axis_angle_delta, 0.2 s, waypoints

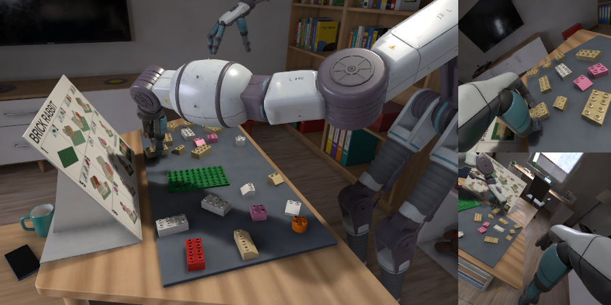R 446 -532 266, 0 0 -100, 100 0 0, 119, tips 21 -14 152, 30 130 154, 6 130 155. L 798 -208 45, 0 -4 -100, -15 99 -4, 12, tips 21 -34 153, 23 -80 154, 9 -54 80. Camera 864 662 471, -29 -84 -47, -95 32 1

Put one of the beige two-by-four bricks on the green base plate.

right position: 0.0 0.1 0.0; thumb: 0.0 0.0 0.0
left position: -1.6 1.7 2.0; rotation: 0.44 -0.89 -0.12 0.4; gripper: 0.0; thumb: 0.4 -2.7 -0.9; index: 0.5 2.6 -1.0; middle: 0.0 -0.2 -0.2
